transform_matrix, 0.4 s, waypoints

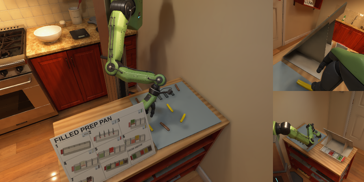R 372 -532 89, 15 -19 -97, -59 -80 6, 16, tips 15 25 124, 16 68 126, 6 44 74, -10 40 66. Base. Camera 515 -1067 830, -27 67 -69, 93 36 -1
matrix: 0.790 -0.594 0.154 0.372 -0.566 -0.802 -0.188 -0.532 0.235 0.061 -0.970 0.089; gripper: 0.016; thumb: 0.015 0.025 0.124; index: 0.016 0.068 0.126; middle: 0.006 0.044 0.074; ring: -0.010 0.040 0.066
base: 0.000 0.000 0.000

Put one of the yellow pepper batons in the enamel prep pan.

matrix: 0.786 -0.595 0.165 0.364 -0.581 -0.804 -0.128 -0.529 0.209 0.005 -0.978 0.022; thumb: 0.015 0.024 0.124; index: 0.015 0.069 0.126
